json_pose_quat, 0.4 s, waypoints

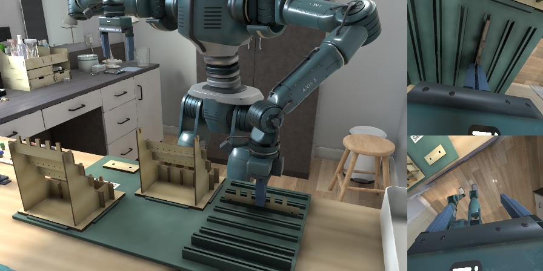R 298 -199 312, 1 0 -100, 0 -100 0, 110. L 401 404 38, 0 0 -100, -96 -26 0, 4. Base. Camera 1035 727 487, -73 -57 -38, -61 79 -1
{"right": {"position": [0.298, -0.199, 0.312], "rotation": [0.001, 1.000, 0.000, 0.003], "gripper": 0.110}, "left": {"position": [0.401, 0.404, 0.038], "rotation": [0.002, -0.795, 0.607, 0.001], "gripper": 0.004}, "base": [0.000, 0.000, 0.000]}

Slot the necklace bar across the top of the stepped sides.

{"left": {"position": [0.409, 0.386, 0.182], "rotation": [0.002, -0.795, 0.606, -0.001], "gripper": 0.000}}
